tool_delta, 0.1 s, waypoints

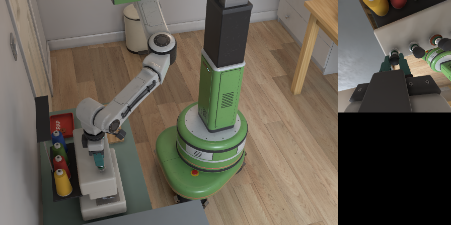R -238 1116 946, 0 100 0, -10 0 99, 26. Base. Camera 2128, 0 69 73, 100 0 0

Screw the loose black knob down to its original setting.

R500499500500500555475 B500500500
